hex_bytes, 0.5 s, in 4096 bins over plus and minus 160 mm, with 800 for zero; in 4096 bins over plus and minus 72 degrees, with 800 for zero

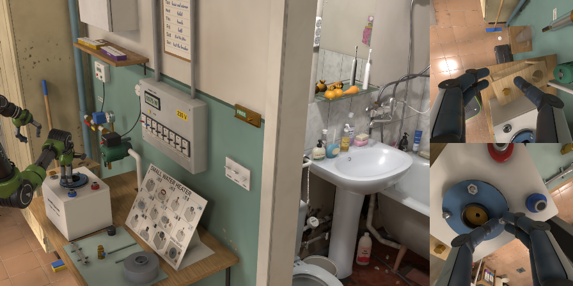R -618 970 1812, 0 100 0, 9 0 -100, 7, tips 0 -13 145, 12 11 146, -12 12 146. L -866 886 2090, 11 94 33, 91 -22 35, 42, tips 0 30 146, 12 -28 146, -12 -29 147. Base. Camera 1207, 0 40 92, 100 -1 0

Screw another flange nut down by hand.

7F08047FD7FB8041DCE528007F47FA800800800800800800800800800800800800AAC800800800800800800800800800800800800
